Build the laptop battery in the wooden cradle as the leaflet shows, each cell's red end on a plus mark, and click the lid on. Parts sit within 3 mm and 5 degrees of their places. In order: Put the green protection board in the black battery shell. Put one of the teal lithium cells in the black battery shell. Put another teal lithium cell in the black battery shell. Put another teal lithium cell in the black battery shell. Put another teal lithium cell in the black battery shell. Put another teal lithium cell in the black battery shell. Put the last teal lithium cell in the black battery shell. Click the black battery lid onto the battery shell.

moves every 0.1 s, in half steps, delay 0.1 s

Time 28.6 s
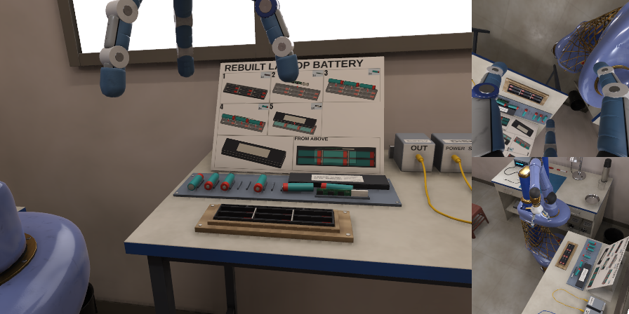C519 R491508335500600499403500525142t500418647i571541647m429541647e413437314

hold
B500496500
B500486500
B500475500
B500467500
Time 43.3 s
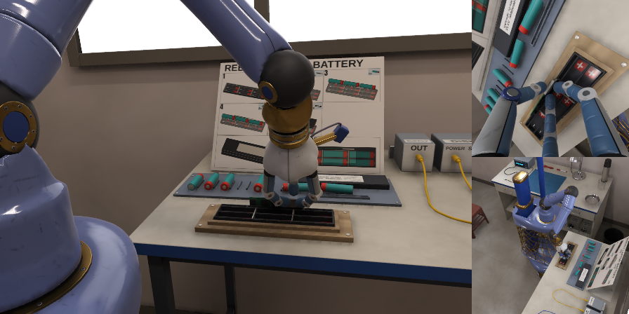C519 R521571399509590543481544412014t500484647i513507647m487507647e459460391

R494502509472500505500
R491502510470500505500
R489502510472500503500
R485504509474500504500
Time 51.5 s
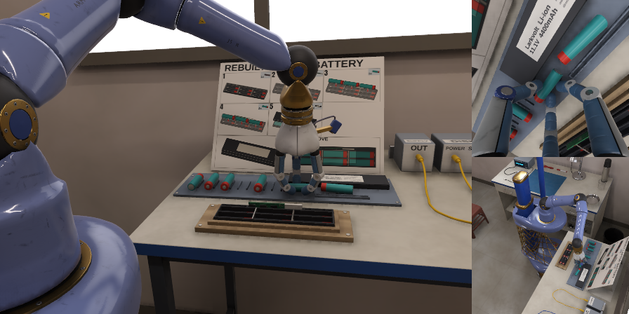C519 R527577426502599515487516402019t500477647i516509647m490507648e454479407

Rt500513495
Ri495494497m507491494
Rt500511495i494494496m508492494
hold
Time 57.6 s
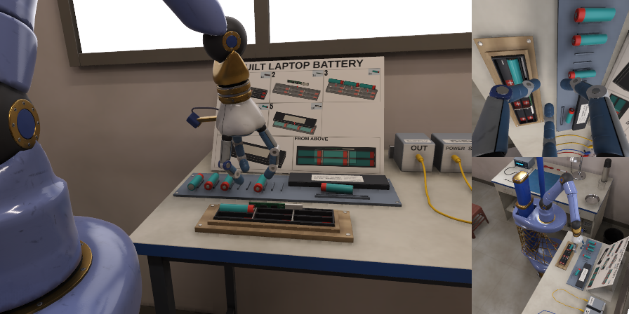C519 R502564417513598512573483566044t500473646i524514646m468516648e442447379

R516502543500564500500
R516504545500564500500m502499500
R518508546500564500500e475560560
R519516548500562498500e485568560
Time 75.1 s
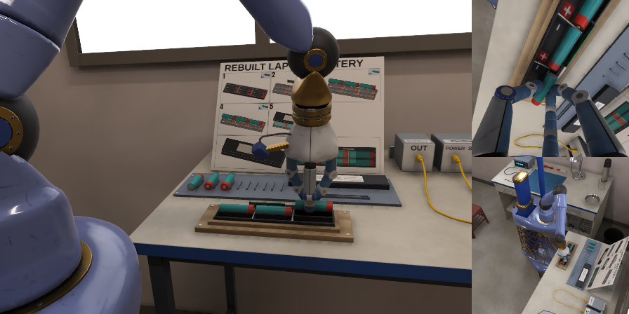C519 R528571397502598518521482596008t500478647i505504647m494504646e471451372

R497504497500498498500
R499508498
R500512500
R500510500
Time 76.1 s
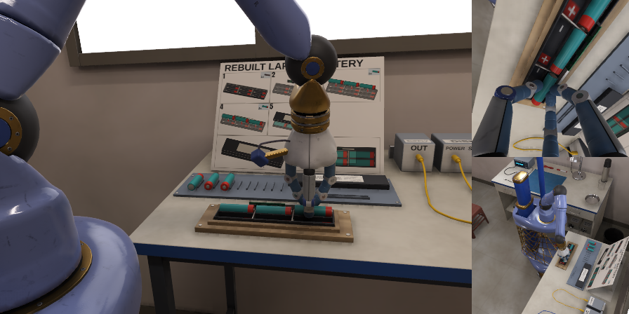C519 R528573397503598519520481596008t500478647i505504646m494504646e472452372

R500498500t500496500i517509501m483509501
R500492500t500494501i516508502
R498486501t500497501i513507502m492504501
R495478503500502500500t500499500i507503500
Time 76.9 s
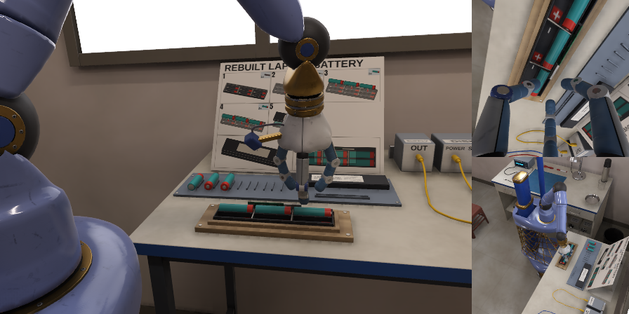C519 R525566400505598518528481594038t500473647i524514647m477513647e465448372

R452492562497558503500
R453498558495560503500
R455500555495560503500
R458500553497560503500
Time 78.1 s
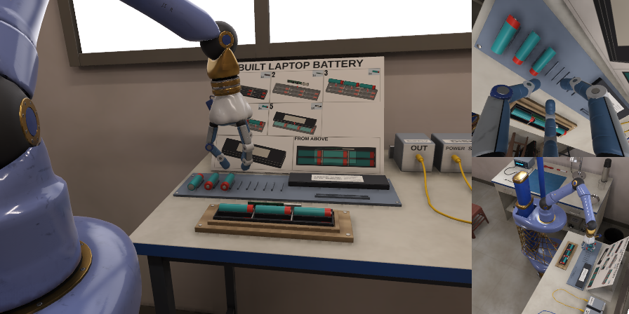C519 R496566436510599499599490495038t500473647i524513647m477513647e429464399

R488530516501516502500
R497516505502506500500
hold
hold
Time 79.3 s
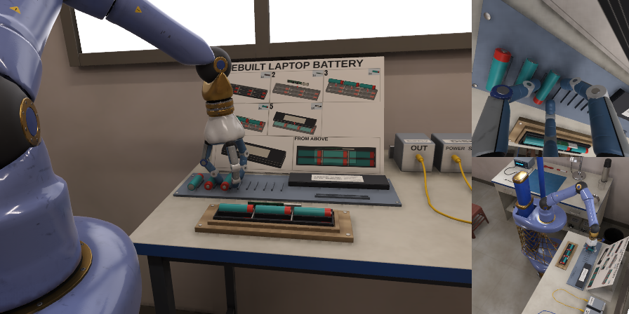C519 R492577440509600498597491478038t500473647i524513647m477513647e428472404

R500500500
Rt500503500i497499500m503499500
Rt500505500i495498500m505497500
Rt500505500i495497500
Rt500505500i495497500m505497500
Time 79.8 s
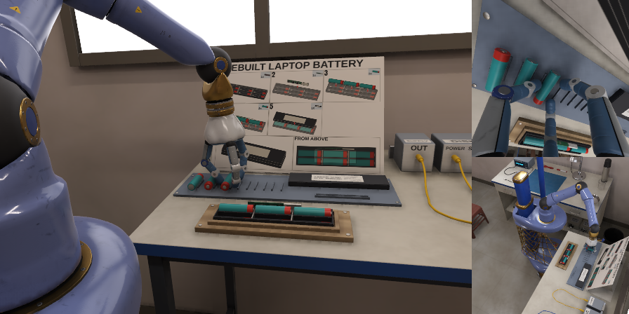C519 R492577440509600498597491478033t500476647i521512647m479512647e428472404

Rt500499500i495497500m505497500
Rt500499500i495497500m505497500
Ri495497500m505497500
Ri495497500m505497500
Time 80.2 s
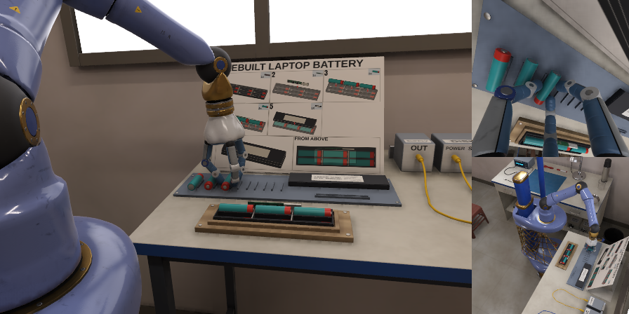C519 R492577440509600498597491478024t500476647i515509647m485509647e428472404

Ri495497500m505497500
Ri495497499m505497499
Rt500501499i494496499m506496499
Ri494496499m505496499
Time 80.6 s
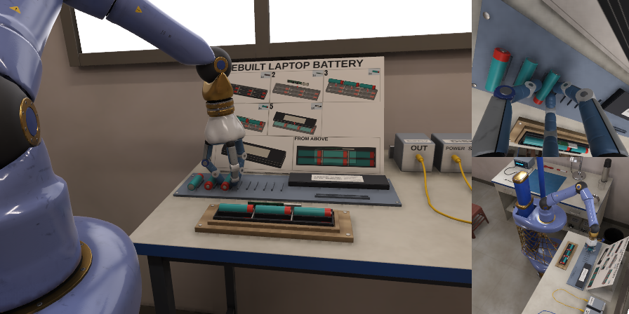C519 R492577440509600498597491478017t500475647i510507647m490507647e429472404

Rm505496499
Rt500504499i497497498m503497498
Rt500509497i492494494m508494494
Rt500513495i487492491m513492491
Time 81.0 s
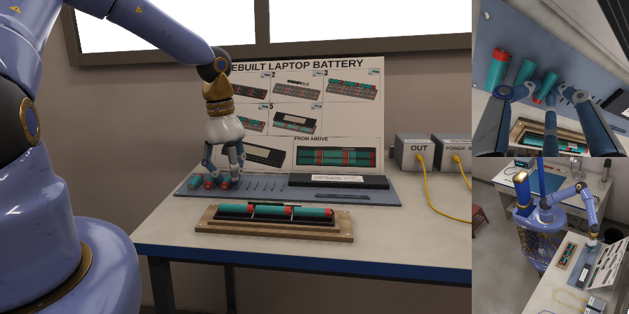C519 R492577440509600498597491478013t500475647i507505648m493505648e429472404

Rt500513495i487491491m513491491
hold
hold
R500484500
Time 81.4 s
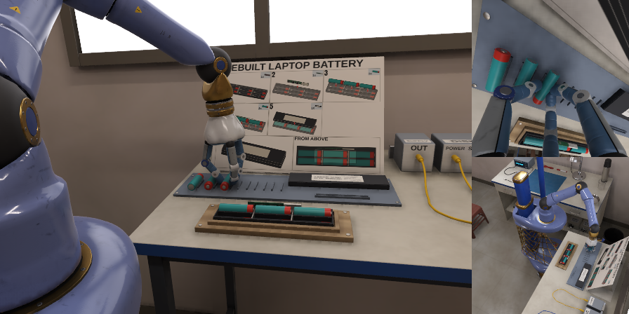C519 R492577440509600498597491478010t500476647i506505646m494505646e428472404

R500466498500496500500
R501450486500482500500e491468477
R501444469499466498500
R503458455499452496500
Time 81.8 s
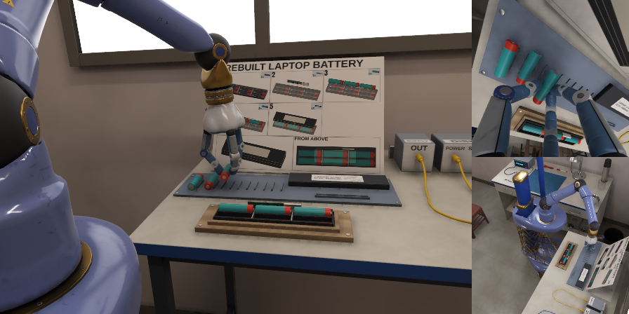C519 R492569438509600499599491488010t500476647i506505646m494505646e427468401

R503476445500444494500
R504488443501442494500
R501496447501442494500
R503498447501442494500
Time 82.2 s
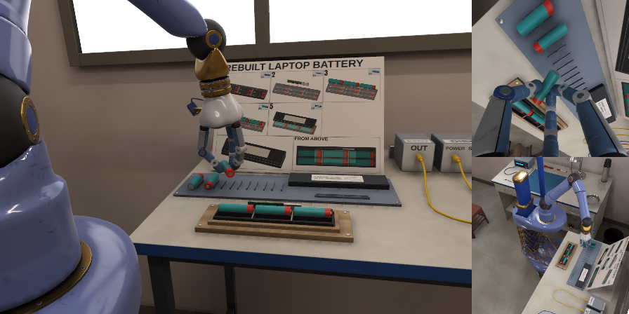C519 R493564427513599505594486530010t500476647i506505646m494505646e429455390

R503498447501440494500
R504498450501442496500
R504500450501442496500
R505502446503442497500
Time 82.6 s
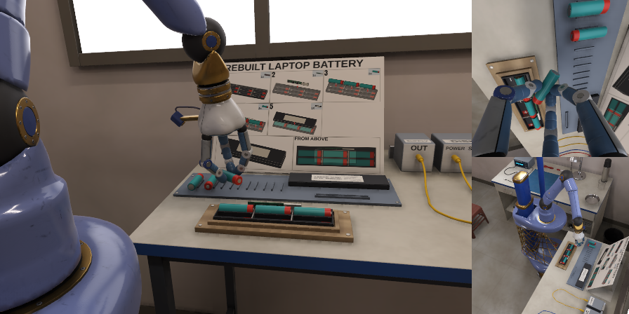C519 R494564415512598513571482568010t500476647i506505646m494505646e437445377

R504504441505442497500
R504512441505444497500
R506520444503448497500
R506526460502462499500
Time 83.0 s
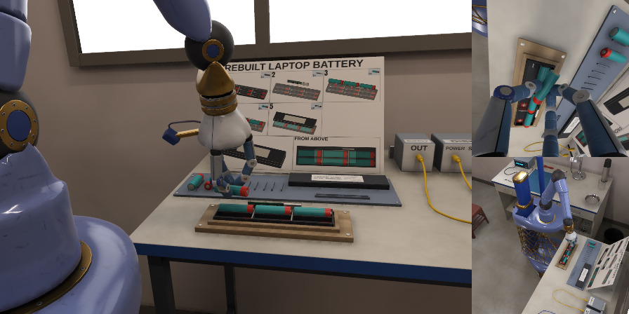C519 R494566403507598521535478591010t500476647i506505646m494505646e447440364

R501526480502478500500
R500516492
hold
R500500500
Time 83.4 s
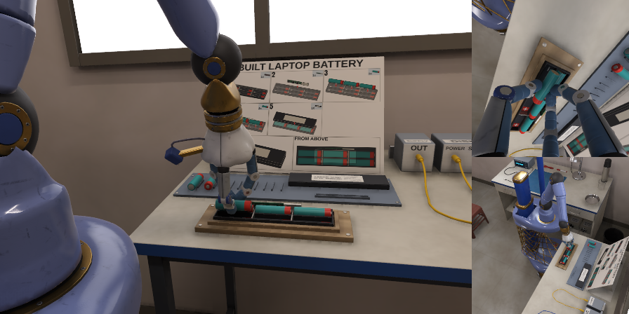C519 R494570399504597523522477595010t500476647i506505646m494505646e454440362

hold
hold
R500506498498498500500
R500512498
R500510500500498502500
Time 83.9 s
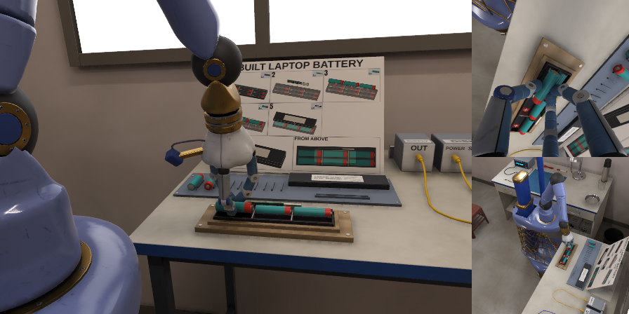C519 R495571398504598522521478595010t500476647i506505646m494505646e454441363

R498506500
R500504500
hold
hold
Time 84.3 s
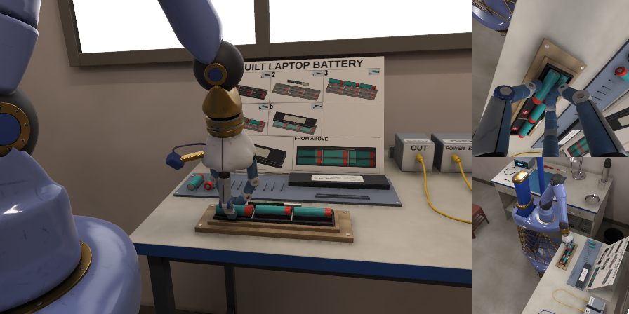C519 R494573398503598522520478595009t500476647i506504646m494504646e456442364

R500502500
Rt500509496i495496495m505496495
Rt500502498i508503499m492503499
R500500500t500497500i516508501m484508501
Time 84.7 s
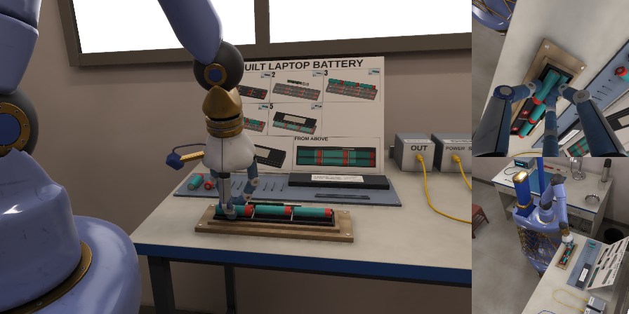C519 R494573398503598522520478595010t500476647i506505645m494505645e456442364

R500492500i518508502m482508502
R500486502t500497501i513507502m484508502
R499478506500502500500i506503500m493504500
R497472514498508500500i501501500m499501500
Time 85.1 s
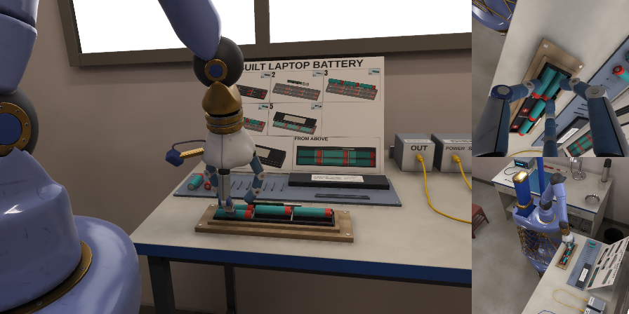C519 R494571399503598522521478595038t500473647i523513647m475514647e455441363

R490468533498524500500m502499500
R483472551498540501500e450500520
R481482559495550503500
R481492559495556503500
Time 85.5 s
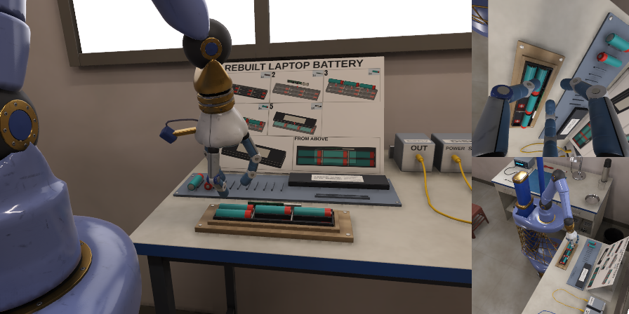C519 R492564407507598519542480589038t500473647i523514647m476514647e446440364

R484498556495558503500
R485500554497558503500
R485500552497558503500
R486500550497558503500
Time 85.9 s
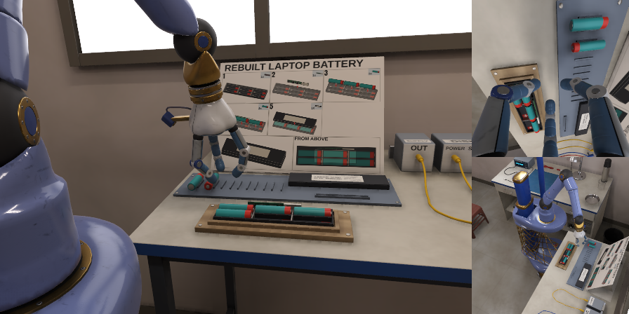C519 R489564419512599511576484563038t500473647i523514647m477513647e436445376

R486502550499558504500
R485502552499558506500e458546551
R487504552499558506500
R487510554499558504500
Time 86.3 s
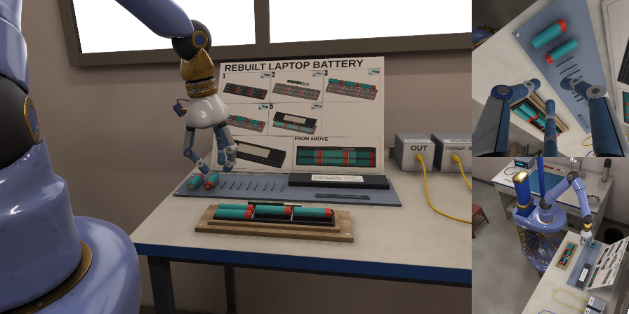C519 R485564430512599503596488523038t500473647i523514647m477513647e426454387

R487520554501554504500
R486528550501548504500
R492532533501532504500
R496530516501518502500
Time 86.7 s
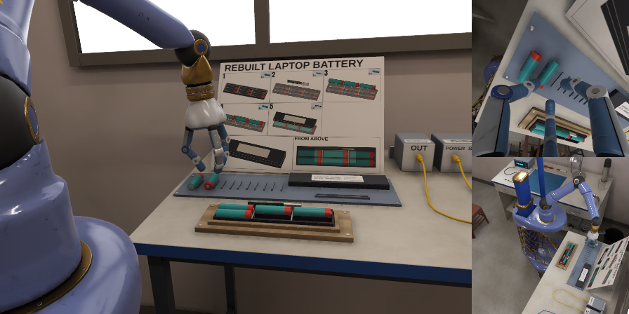C519 R482569441509600498598490485038t500473647i523514647m477513647e421465398

R499516504502508500500
hold
hold
R500500500
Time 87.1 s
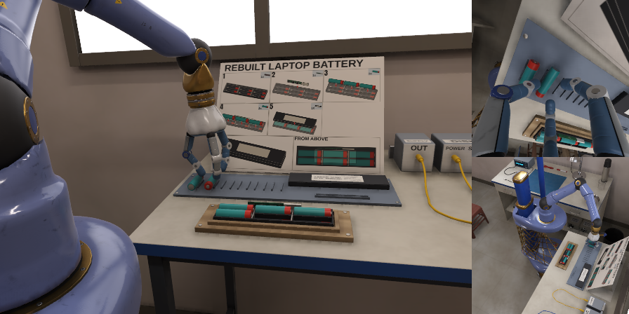C519 R482572443509600498597491480038t500473647i523514647m477513647e421469401

hold
R502504500500502500500
R504510499
R504516499500502500500
R502522499
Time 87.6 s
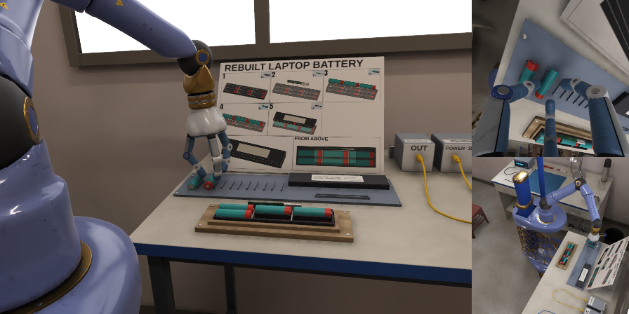C519 R483573443509600498597491479038t500473647i523514647m477513647e422469401

R502518499
R502508500
hold
hold
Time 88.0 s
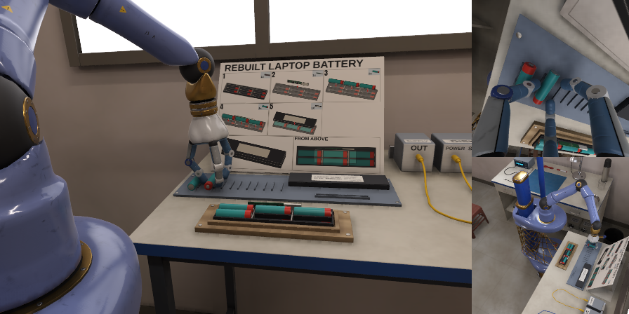C519 R483577442509600498597491478038t500473647i523514647m477513647e423471403

Rt500504500i497498500m503499500
Rt500506500i495497500m504498500
Rt500506500m504497500
Ri495497500m504497500
Rt500500499i495497500m504497500
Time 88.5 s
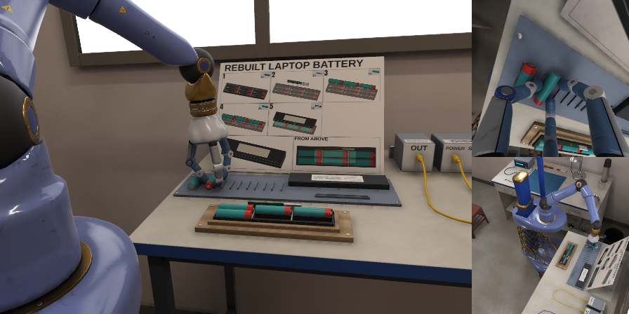C519 R483577443509600498597491478030t500477647i520511647m480512647e423471403

Rt500500499i495497500m505498500
Ri495497500m505498500
Ri495497500m505498500
Ri495497500m505497500
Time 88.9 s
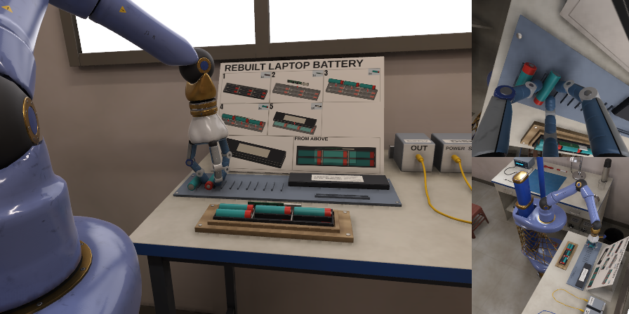C519 R483577443509600498597491478022t500476647i514508647m485509647e423471403

Ri500499500m505497500
Ri501500499m505496500
Rm506496499
Rm506496499
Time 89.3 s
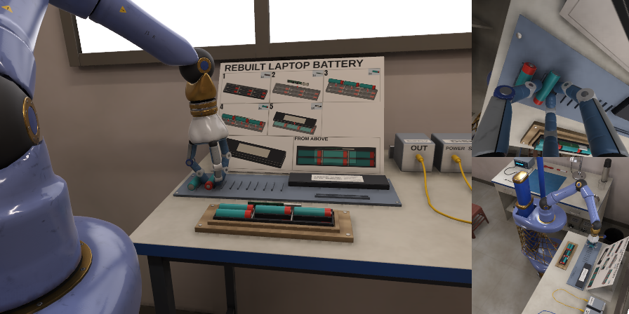C519 R483577443509600498597491478018t500476647i512508647m490507648e423471403

Rt500503499i497498499m504497498
Rt500507497i492495496m508494494
Rt500511495i487492493m512491491
Rt500513495i488493493m512490491
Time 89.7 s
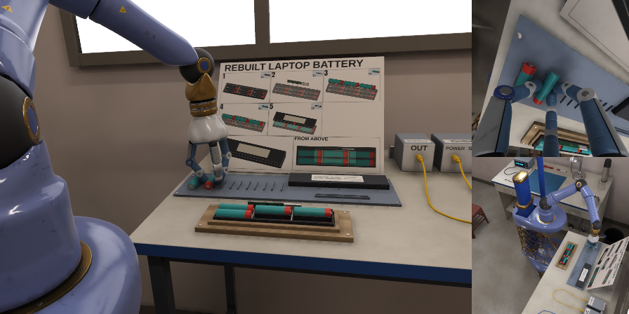C519 R483577443509600498597491478013t500476647i510506646m494506647e423471403

Ri491494494
Ri492494495m510491493
hold
hold
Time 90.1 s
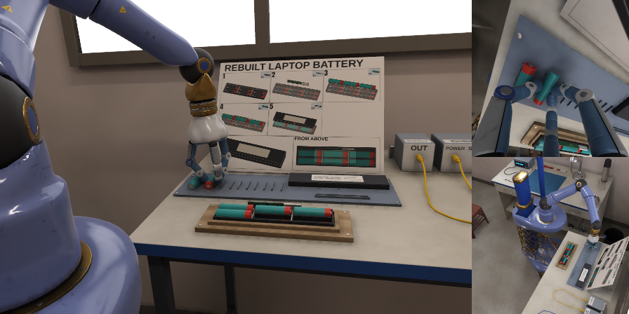C519 R483577443509600498597491478010t500477647i508505645m495506646e423471403

R500482498
R501462496500496500500
R511448482500484498500e496468474
R521446466500468498500m509490493e504456466
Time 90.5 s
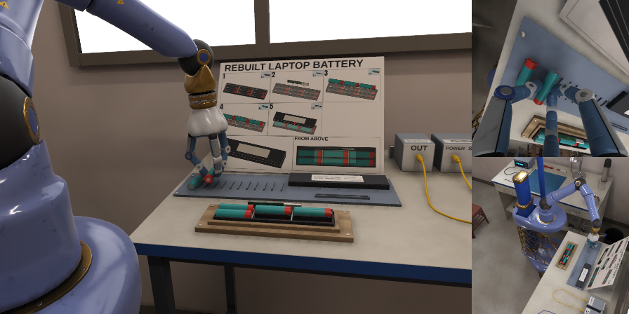C519 R483571442509600499598491481010t500477647i508505645m495506646e422469401

R529460448499452496500
R539478435500442494500
R539492433500440494500
R537498435501440494500
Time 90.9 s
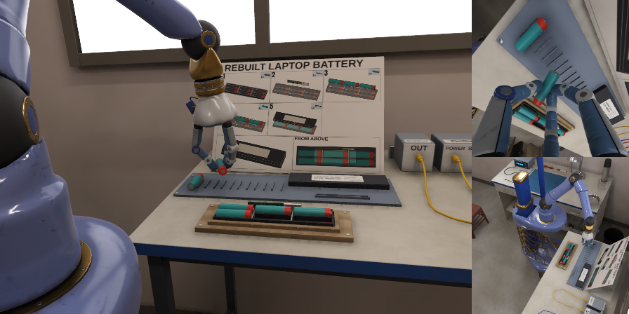C519 R491564430512599503597488519010t500477647i508505645m495505646e426457392

R536498439501438494500
R535498441501438494500
R535498441501438494500i493493495m508489493
R536498439503438497500
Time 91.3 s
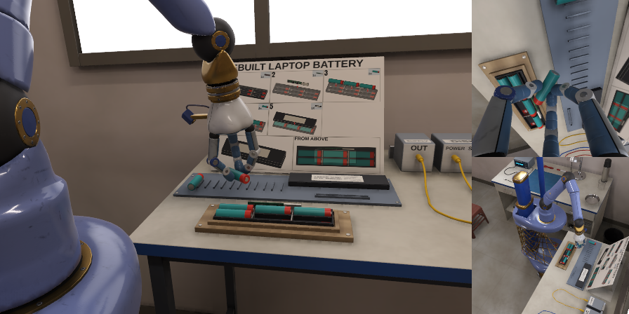C519 R498564417513599511577483561010t500477647i508505645m495505646e438448380

R538500437503440497500
R541504434503440497500
R541512434503444497500
R538520439504452499500
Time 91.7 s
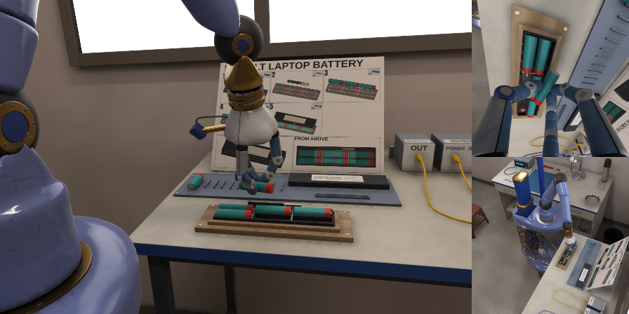C519 R507565403508598519541480589010t500477647i508505644m495505646e452442368

R525528459502466499500
R514528479500480498500
R504516493500492500500
Rt500513494i494493496m507489494
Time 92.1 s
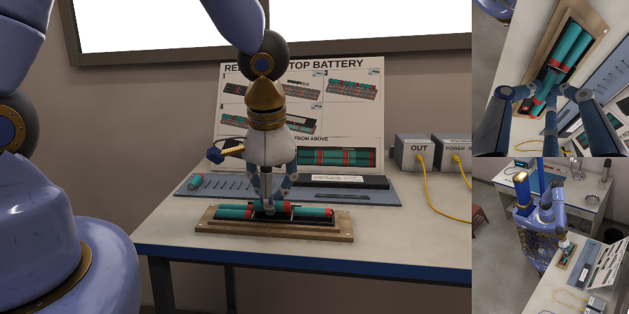C519 R511571395504598522520478595010t500477647i508505644m495505646e462444365

R500500500
R500500500
hold
R500504500500502502500
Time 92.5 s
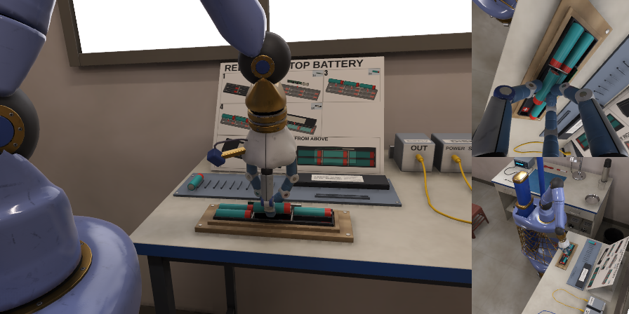C519 R511571395504598522521478595010t500477647i508504645m495505646e463444365

R500510500501504502500
R500510500501504502500
R500506500
R500504500
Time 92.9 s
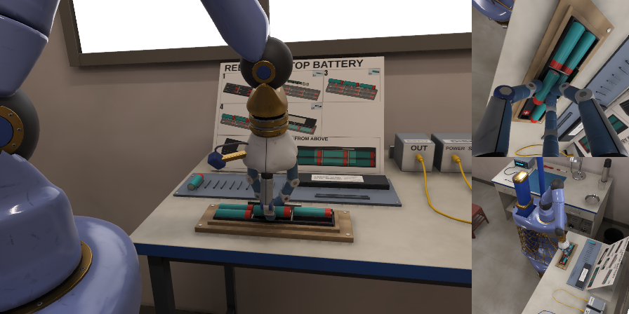C519 R511573395503597522523478595010t500477647i508504645m495505646e464445366

hold
hold
hold
Rt500507497i497497498m503495497
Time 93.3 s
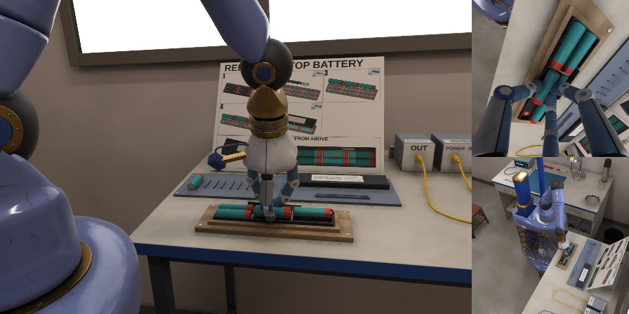C519 R511573395503597522523478595010t500476647i508504645m495505646e465445366

R500502500t500499500i499500500m501500500
Ri501500500m499500500
R500498500t500499500i501501500m498501500
R500494502t500499499i502501499m497501500
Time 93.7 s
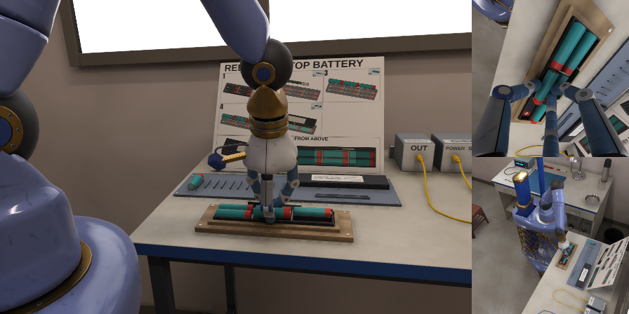C519 R511573395503597522523478595013t500474647i509505645m495505646e465445366

R500488502t500497500i504503500m496502500
R497476503500498500500t500493500i512507501m486507501e480492497
R489468512500492500500t500495500i512507502m485507501
R471466532498478500500t500499500
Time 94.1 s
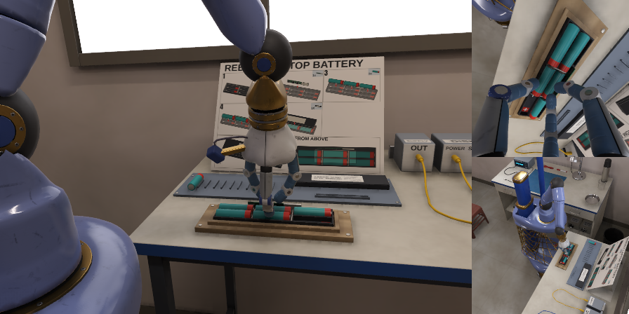C519 R511569396502597522522478595028t500469647i516509645m486509646e462444365

R456470551498464500500t500502500i505503501m494503500
R450482562498452500500t500504500m497501500
R444494567498442500500
R444500567498438500500t500502500
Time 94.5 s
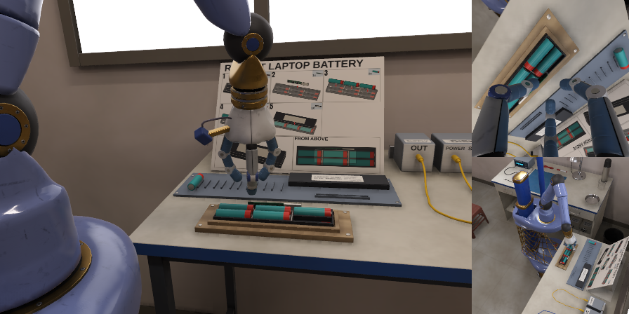C519 R501564407496598521491479597038t500471647i523513647m477513646e456442365

R450500562499440498500t500501500
R452498560500438498500
R453498558500438500500
R451500558500438500500
